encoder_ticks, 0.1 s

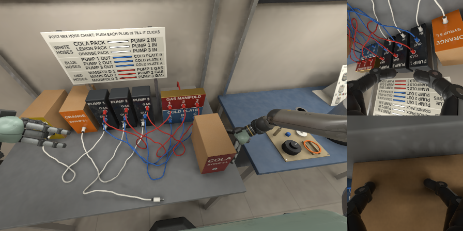R joints 73 61 -114 73 -31 51 -66, 496 -321 57, -1 78 -62, -100 -1 0, 81, tips 0 -60 144, 23 102 129, 0 39 145, -23 103 128. L joints 119 99 -107 123 -60 9 -7, 491 388 334, 54 -38 -75, 58 82 0, 25, tips 0 22 129, 23 -102 129, 0 -21 131, -23 -103 129. Torso joints 813. Base. Camera 132 -13 738, 66 -8 -75, -13 -99 0
2877,2737,747,2881,1693,2631,1300,81,0,-60,144,23,102,129,0,39,145,-23,103,128,3403,3179,826,3446,1360,2153,1969,25,0,22,129,23,-102,129,0,-21,131,-23,-103,129,813,0,0,2048

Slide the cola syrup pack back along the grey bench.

2866,2729,769,2913,1702,2597,1328,93,0,-52,145,23,102,130,0,54,147,-23,102,129,3402,3183,826,3443,1360,2157,1964,25,0,23,129,23,-102,129,0,-21,131,-23,-102,129,813,0,0,2048
